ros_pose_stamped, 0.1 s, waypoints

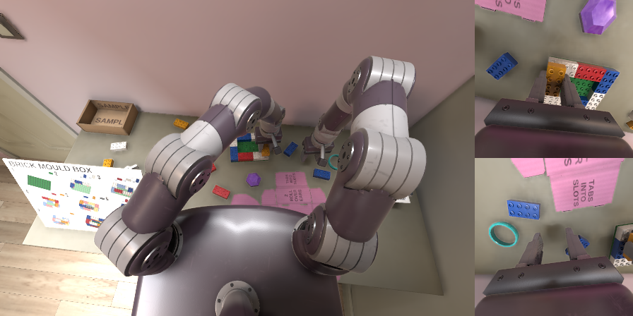R 404 -289 68, 0 0 -100, -6 100 0, 46. L 452 -115 62, 0 0 -100, -7 100 0, 30. Base. Head 0 63. Camera 6 -2 847, 45 0 -89, 0 -100 0
right_pose: {position: {x: 0.4041, y: -0.2893, z: 0.0685}, orientation: {x: 0.029, y: -1.000, z: 0.001, w: 0.001}}
right_gripper: {position: 0.0462}
left_pose: {position: {x: 0.4517, y: -0.1151, z: 0.0622}, orientation: {x: -0.033, y: 0.999, z: -0.001, w: 0.000}}
left_gripper: {position: 0.0302}
base: {forward: 0.0000, left: 0.0000, turn_left: 0.000}
head: {pan: -0.001, tilt: 1.099}

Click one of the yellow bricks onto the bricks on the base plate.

right_pose: {position: {x: 0.4045, y: -0.2901, z: 0.0687}, orientation: {x: 0.029, y: -1.000, z: 0.002, w: 0.004}}
left_pose: {position: {x: 0.4524, y: -0.1150, z: 0.0491}, orientation: {x: -0.033, y: 0.999, z: -0.002, w: 0.001}}
left_gripper: {position: 0.0204}
base: {forward: 0.0001, left: 0.0003, turn_left: 0.000}
head: {pan: -0.007, tilt: 1.097}
